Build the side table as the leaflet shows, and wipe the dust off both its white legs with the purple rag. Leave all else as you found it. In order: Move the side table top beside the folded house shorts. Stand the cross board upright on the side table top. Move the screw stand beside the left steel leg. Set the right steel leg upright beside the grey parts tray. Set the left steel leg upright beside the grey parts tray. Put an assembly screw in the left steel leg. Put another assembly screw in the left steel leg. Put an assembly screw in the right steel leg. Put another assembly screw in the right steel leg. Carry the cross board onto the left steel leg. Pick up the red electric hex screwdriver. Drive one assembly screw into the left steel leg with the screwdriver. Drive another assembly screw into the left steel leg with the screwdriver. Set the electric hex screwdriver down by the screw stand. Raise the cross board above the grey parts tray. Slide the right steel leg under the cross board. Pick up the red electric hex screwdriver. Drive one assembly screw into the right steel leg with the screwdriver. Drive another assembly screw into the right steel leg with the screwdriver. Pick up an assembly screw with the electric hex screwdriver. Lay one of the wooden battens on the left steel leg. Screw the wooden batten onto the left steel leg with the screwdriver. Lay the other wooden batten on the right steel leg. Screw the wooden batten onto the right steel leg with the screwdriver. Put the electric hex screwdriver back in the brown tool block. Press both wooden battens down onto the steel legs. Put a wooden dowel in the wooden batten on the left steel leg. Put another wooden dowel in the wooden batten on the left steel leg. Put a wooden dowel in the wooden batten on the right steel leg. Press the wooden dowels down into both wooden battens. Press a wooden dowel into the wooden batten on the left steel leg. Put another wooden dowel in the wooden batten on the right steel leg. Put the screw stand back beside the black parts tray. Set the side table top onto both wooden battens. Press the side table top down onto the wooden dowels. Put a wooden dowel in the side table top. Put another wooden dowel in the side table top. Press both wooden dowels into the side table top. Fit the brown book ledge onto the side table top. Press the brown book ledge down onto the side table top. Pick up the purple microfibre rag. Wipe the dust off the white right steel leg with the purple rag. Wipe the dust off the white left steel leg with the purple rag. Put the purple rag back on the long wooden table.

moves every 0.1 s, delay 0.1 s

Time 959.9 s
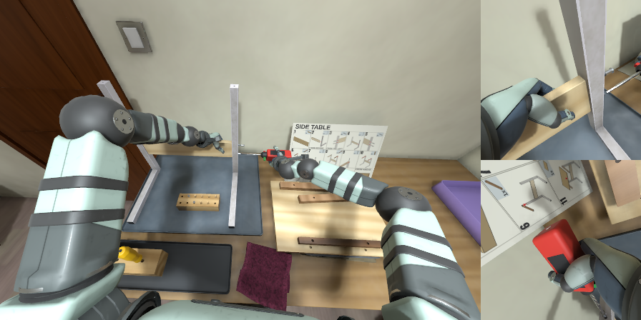C549 R542635383488495599498600505012t512523601i517550603m503545602r490553599e598587285 L483631380546589498494500400009t512478604i517456605m503457605r489456602e448540298 E506548

hold
R500499498
R499500498
R497500497 L504498497
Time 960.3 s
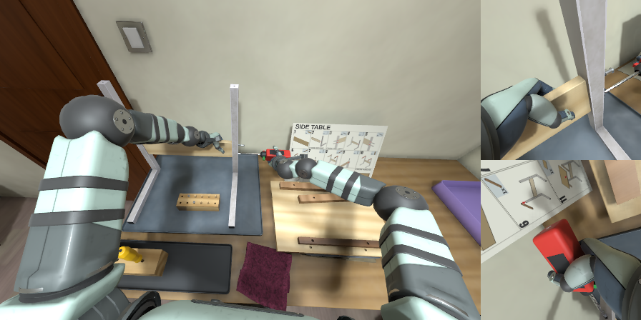C549 R541635383488495599499600505012t513523601i517549603m503545602r489552600e596587286 L483631380546589498494500400009t512478604i518456605m503457605r489456602e448540298 E506548

R497500497
R496499497 L505498496
R495499498 L507498496
hold
